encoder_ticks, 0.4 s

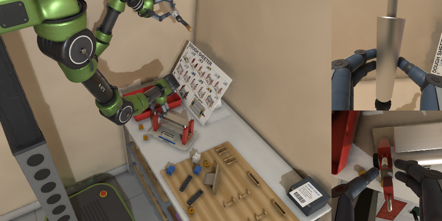R joints -19 16 66 38 -87 80, 502 -8 109, 1 -2 -100, 42 -91 2, 26, tips 0 -22 144, 12 21 146, -12 21 146. L joints -7 19 128 5 -108 -4, 658 123 590, 95 -25 -17, -17 4 -99, 29, tips 0 24 144, 12 -22 146, -12 -22 146. Torso joints 830. Base. Camera -94 -996 1223, 39 61 -69, 84 -55 0
1832,2227,2801,2485,1055,2959,26,0,-22,144,12,21,146,-12,21,146,1968,2268,3508,2108,824,1997,29,0,24,144,12,-22,146,-12,-22,146,830,0,0,2048

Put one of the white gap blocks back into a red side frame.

1864,2190,2995,2481,911,3032,32,0,-25,145,12,24,146,-12,24,146,1968,2268,3509,2107,823,1997,14,0,-6,131,12,2,136,-12,3,136,830,0,0,2048
